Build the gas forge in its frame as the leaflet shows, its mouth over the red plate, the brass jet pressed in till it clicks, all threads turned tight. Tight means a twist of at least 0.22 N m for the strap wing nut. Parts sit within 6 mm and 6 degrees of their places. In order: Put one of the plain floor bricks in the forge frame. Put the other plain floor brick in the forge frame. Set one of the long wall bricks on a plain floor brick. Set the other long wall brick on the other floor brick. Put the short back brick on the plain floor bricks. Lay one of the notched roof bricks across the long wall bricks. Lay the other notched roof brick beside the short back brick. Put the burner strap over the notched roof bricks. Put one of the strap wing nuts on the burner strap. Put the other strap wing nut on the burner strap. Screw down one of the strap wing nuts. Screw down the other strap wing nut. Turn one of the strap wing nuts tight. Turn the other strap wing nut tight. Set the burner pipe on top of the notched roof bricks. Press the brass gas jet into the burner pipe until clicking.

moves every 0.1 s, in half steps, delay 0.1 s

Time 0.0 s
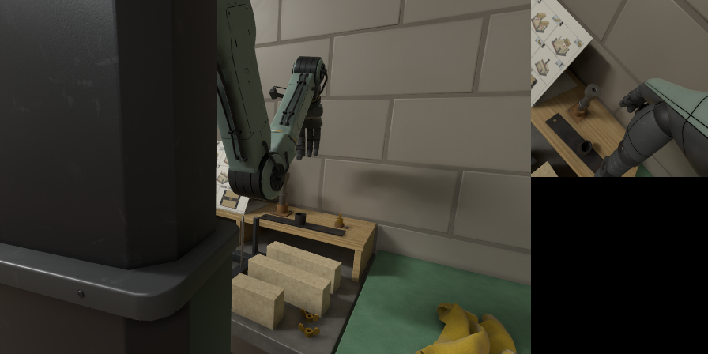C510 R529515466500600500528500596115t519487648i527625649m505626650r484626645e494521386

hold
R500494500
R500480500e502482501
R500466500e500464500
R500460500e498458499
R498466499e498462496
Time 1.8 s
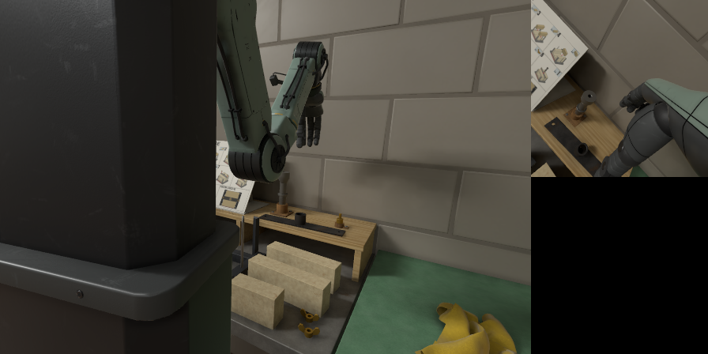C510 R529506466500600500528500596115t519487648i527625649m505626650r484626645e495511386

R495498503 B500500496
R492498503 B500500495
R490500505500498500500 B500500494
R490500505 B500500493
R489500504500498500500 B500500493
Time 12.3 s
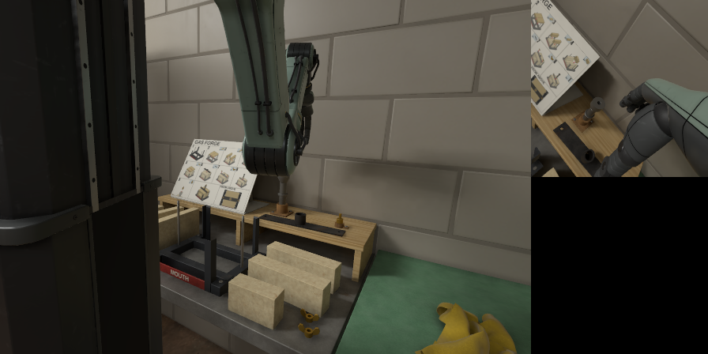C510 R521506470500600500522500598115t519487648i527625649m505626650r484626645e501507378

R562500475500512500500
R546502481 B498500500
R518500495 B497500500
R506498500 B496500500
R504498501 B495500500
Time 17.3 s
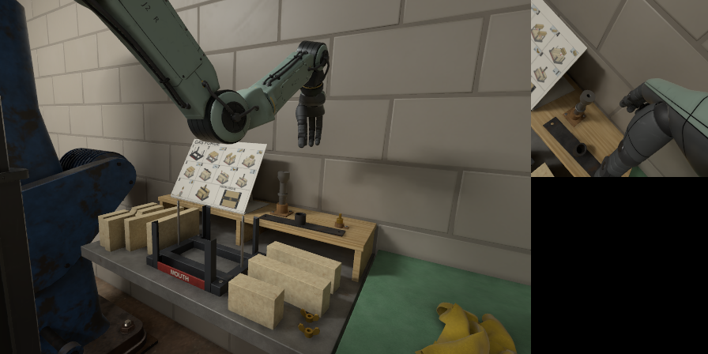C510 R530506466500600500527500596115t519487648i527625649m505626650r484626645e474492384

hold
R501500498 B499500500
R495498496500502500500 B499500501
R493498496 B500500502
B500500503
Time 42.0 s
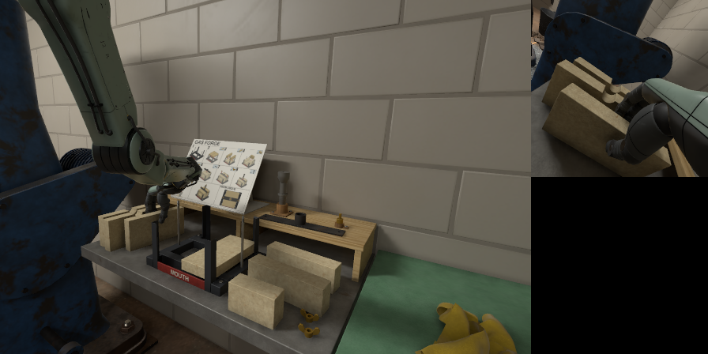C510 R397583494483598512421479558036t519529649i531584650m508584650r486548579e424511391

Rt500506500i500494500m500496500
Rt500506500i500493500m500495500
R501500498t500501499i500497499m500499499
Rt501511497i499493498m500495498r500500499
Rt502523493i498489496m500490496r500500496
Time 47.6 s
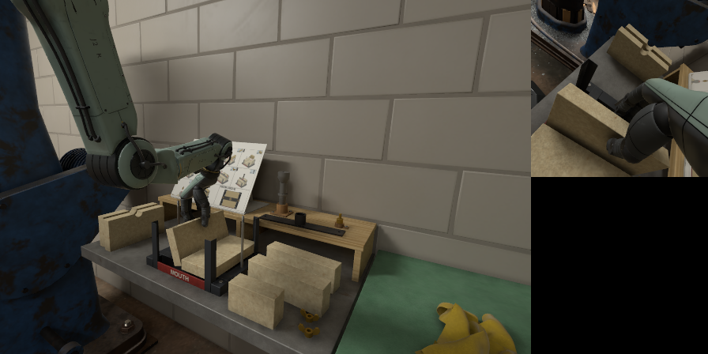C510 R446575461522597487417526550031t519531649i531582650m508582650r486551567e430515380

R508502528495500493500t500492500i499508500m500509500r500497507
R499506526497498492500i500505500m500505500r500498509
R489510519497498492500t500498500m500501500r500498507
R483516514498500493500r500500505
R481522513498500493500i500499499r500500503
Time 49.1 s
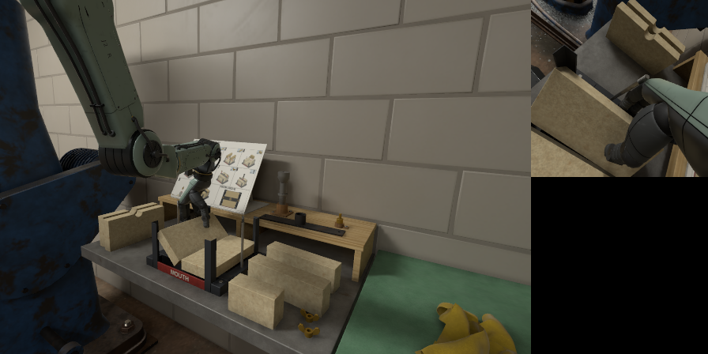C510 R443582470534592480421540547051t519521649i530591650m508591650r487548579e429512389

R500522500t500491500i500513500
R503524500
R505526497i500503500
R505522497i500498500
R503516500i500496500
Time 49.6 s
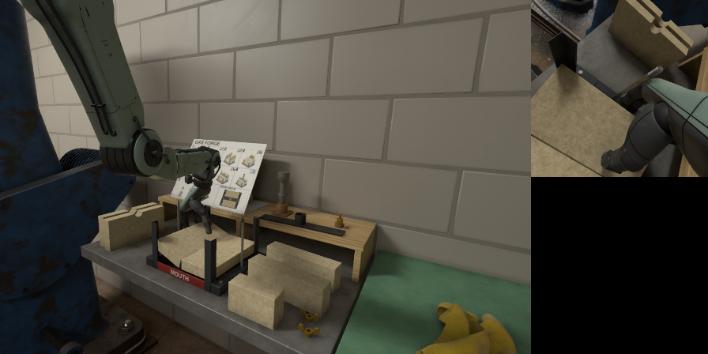C510 R443589470534592479421540547078t519510649i531609650m508604650r487548579e429512389

R500512500i500494500m500498500
R496508502i500494500
R495502503i499494500
R492498506i499494500
R490496505i499494500r500500501
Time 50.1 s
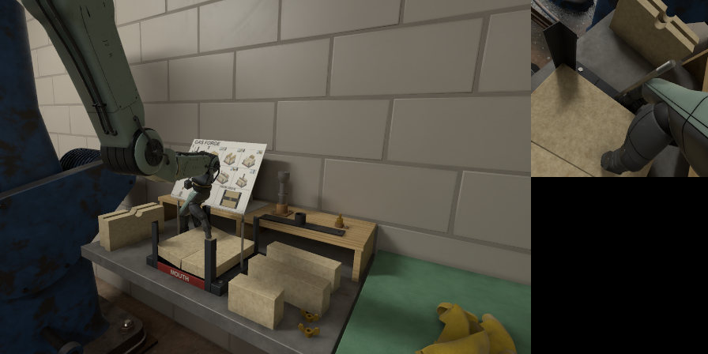C510 R442592470534592480421540547076t519509649i531605650m508603650r487548579e429511390

R490496505i500495500
R490498505
R492498506m500499499
R496498502i500498500
Ri500502500m500501500
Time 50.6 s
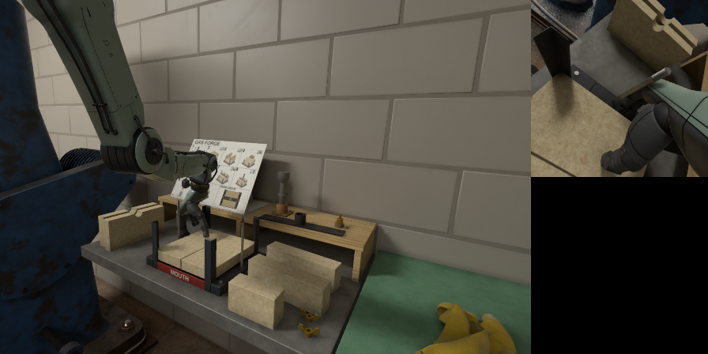C510 R440591472534592480421540547073t519509649i530600650m508602650r486548580e428511391

R498500499i500503500
hold
R500498500t500502500i500497500m500498500
R500486500t500505500i500494500m500495500
R499470502t500505500
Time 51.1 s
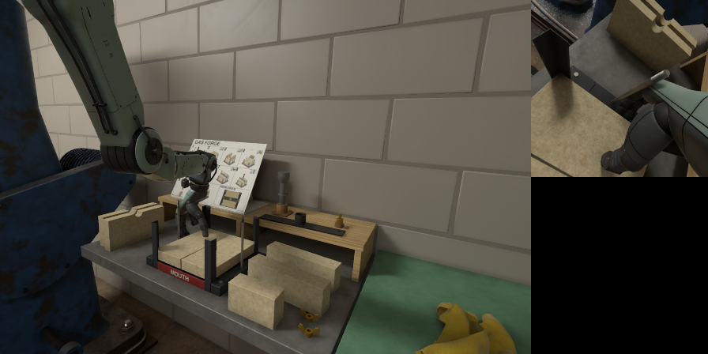C510 R439591472534592480421539547074t519510649i530602650m508603650r486548580e428511391

R500448503500502500500t500505500i500495500m500495500
R507430501500506500500t500505500m500495500
R533426489501520498500
R559428478501534498500t500505500i500497500r500500499
R571436461501540496500t501500500i500499500
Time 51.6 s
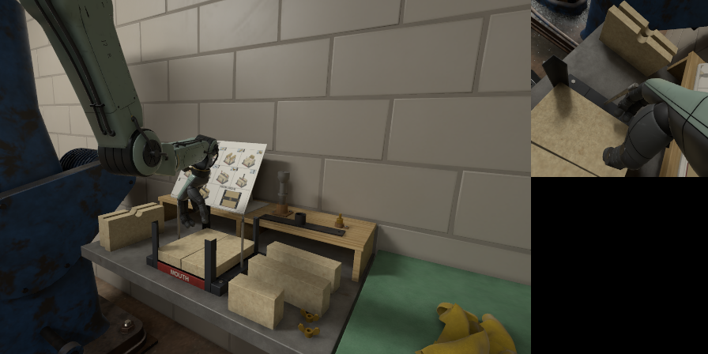C510 R442576471533592479425539553058t519517649i530594650m508595650r486548580e428512388

R573442453504544493500t500501500i500499500m500498500
R573450441506546490500t500499500i500501500m499500500
R572458433509548487500m500501500
R572472427512550484500m500501500
R573482426514552483500
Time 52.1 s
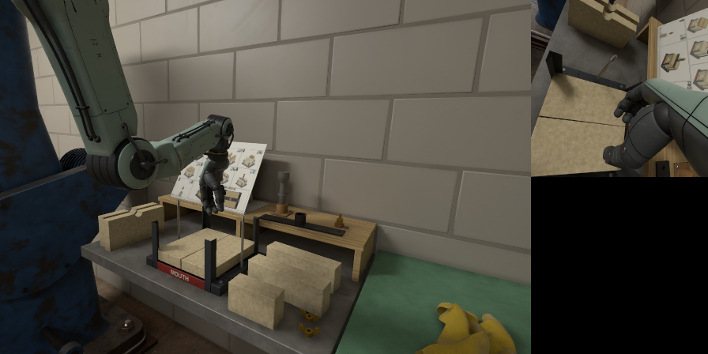C510 R464560456528592472460538583057t519518649i530594650m508594650r487548579e429518371

R577490427516554482500
R582500428519554482500
R583512432519550485500
R582522436519548485500
R582534439516546485500
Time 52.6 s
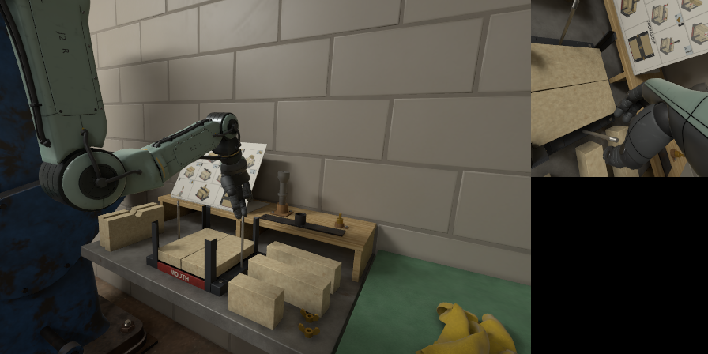C510 R485560436528593475509524597057t519518649i530594650m508594650r487548579e421520354

R581544441516542488500
R576554444515538489500
R570560447515536489500
R563562452515534489500
R555558458514528491500
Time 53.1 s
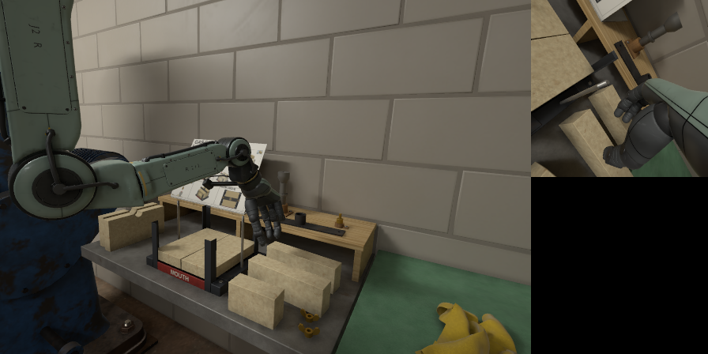C510 R506573422527594478546507588057t519518649i530594650m508594650r487548579e416520348

R540544469508520494500
R524530481505514494500
R511514491
R501506496
hold
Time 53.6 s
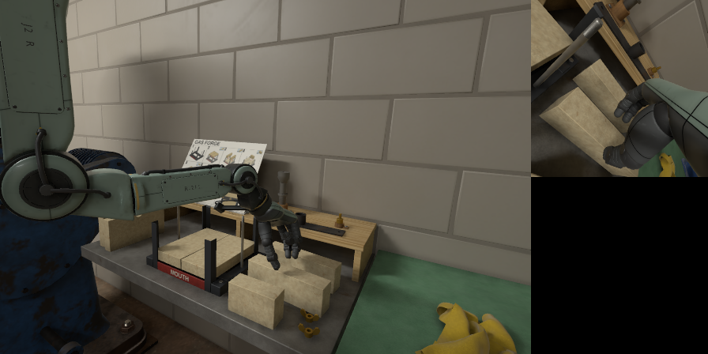C510 R514582416528594480558500581057t519518649i530594650m508594650r487548579e416520347

hold
R500512500
R500524500
R500532500
R500536500
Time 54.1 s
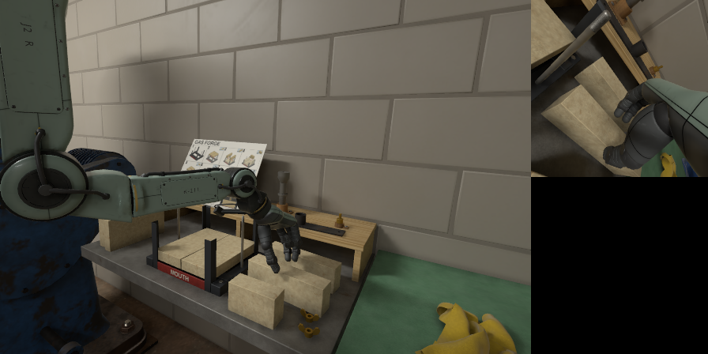C510 R513585416528594480558500581057t519518649i530594650m508594650r487548579e416520348

R500534500
R500526500
R500514500
hold
hold
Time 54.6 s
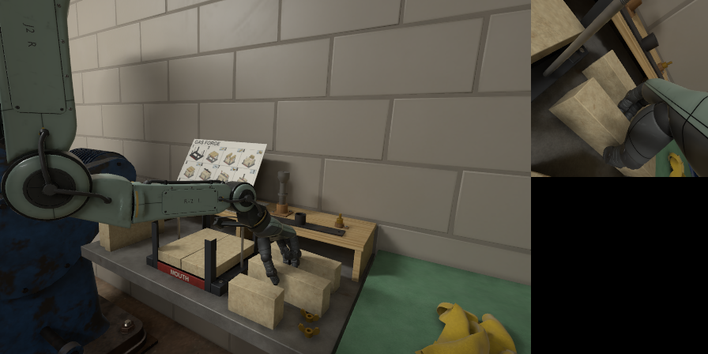C510 R513592416528594480558500581057t519518649i530594650m508594650r487548579e417520348

Rt500502500i500499500m500498500
Rt500505500i500495500m500495500
Rm500495500
Rt500505500i500496500m500495500
Rt500499500i500496500m500495500
Ri500496500m500499500
Rt500506499i500498500m500498499
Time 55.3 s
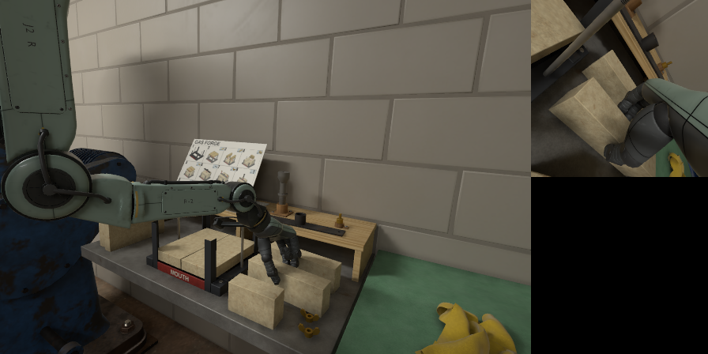C510 R513592416528594480558500581048t519520649i531588650m508588650r487548579e417520348

Rt501518497i499494499m500493498r500501497
Rt502528494i499488498m500487496r500500496
Rt502529493i499486497m500486496
R500498500t502529493i499485497m499485496r500500497
R500488500r500500497
R497472500499498502500r500500497
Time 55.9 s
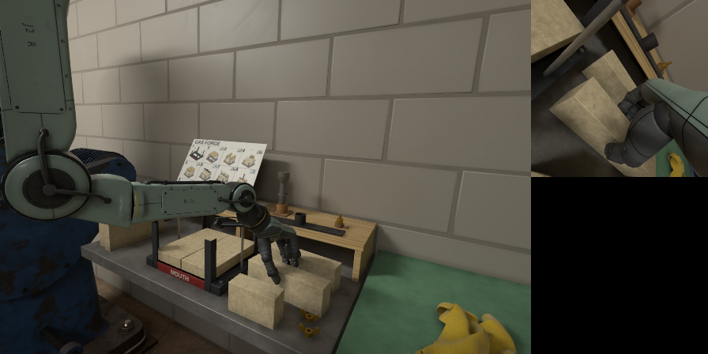C510 R513592416528594480558500581044t520524648i531587650m508587650r486549575e416520348

R493448499500492503500r500501497
R484430497500482503500m500485495r500501497
R476408495499474504500
R469396496500470506500r500501497
R461396495500466506500
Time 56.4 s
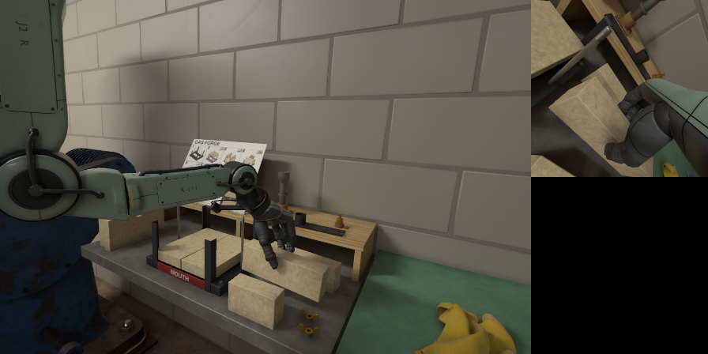C510 R509575415528595484545502589044t520524649i531587650m509587650r486549570e413520346

R451402495500462506500
R440410498502458504500r500502499
R428422501500452503500
R419438504502446501500
R417450507503442500500
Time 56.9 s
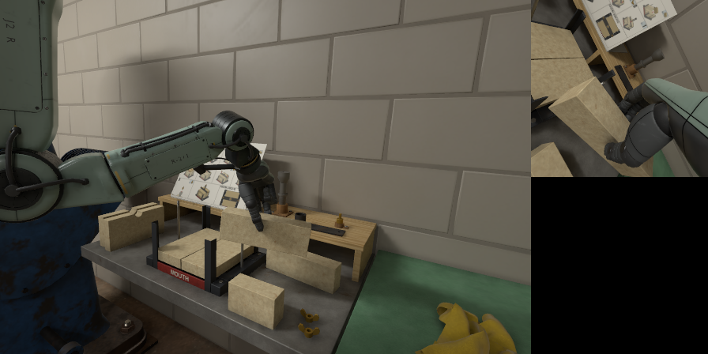C510 R495554415528596495512501599044t520524649i531587650m509587650r486552568e409520344

R424456514501440498500
R433458519501440496500
R439460527502438494500
R441466537502440494500
R439486548501442496500
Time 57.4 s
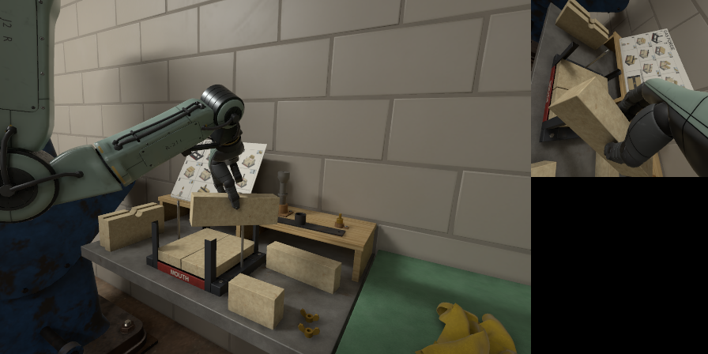C510 R476542420530594514457501590044t520524649i531587650m509587650r486552568e409520344

R439512558501444496500
R450544560503452497500
R467568556503464500500
R488584548500474503500
R505590539500480503500
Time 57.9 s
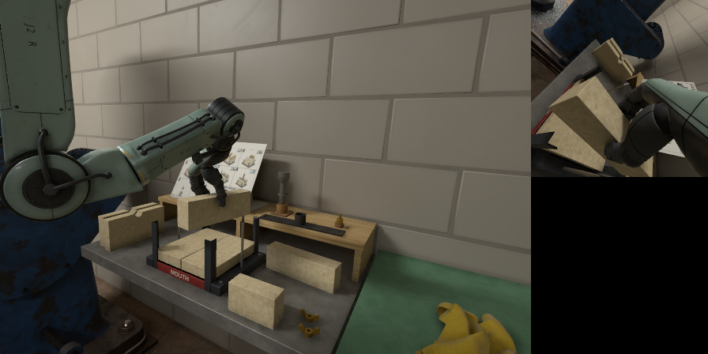C510 R462552436524593527420503560044t520524649i531587650m509587650r486552568e418520349

R518586531502486504500
R521576524502490504500
R520554517500494503500
R513530509
R506512502
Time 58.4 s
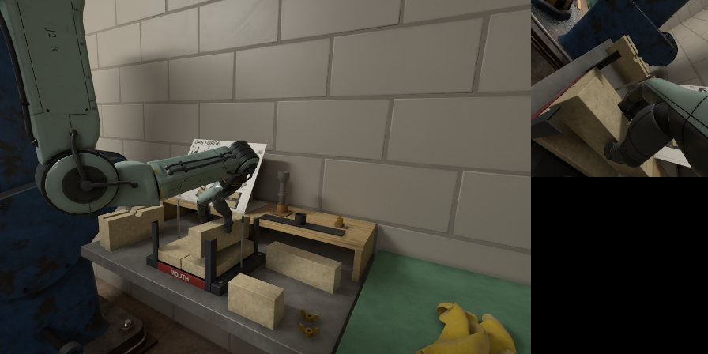C510 R466573444517594529414500551044t520524649i531587650m509587650r486552568e424520355

hold
hold
hold
R501504498507492498500
R501510498512486495500
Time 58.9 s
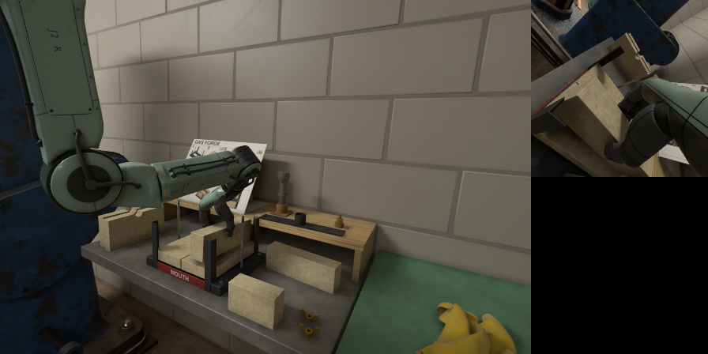C510 R466574444517594529414500551044t520524649i531587650m509587650r486552568e424520355

R501506498508490497500
R503502497
R507498495501498498500
R509496492
R508496488
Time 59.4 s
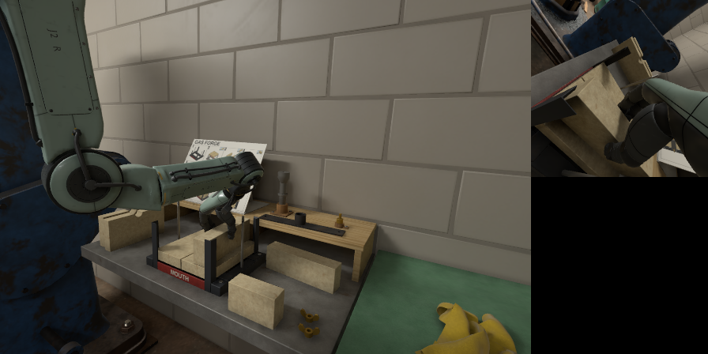C510 R468577443517592536411499545044t520524649i531587650m509587650r486552568e425520355

R503496484
R502496486500502500500
R505496491500504500500
R511496494500506500500
R512496492500508500500
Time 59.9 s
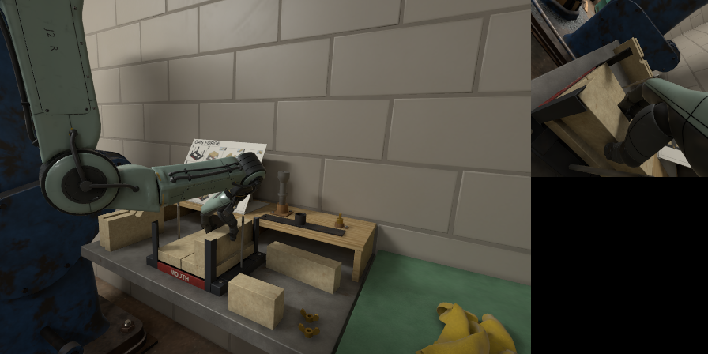C510 R469577441518592535411499546044t520524649i531587650m509587650r486552568e424520354

R514498493500506500500
R512500495500504500500
R508500497
hold
hold
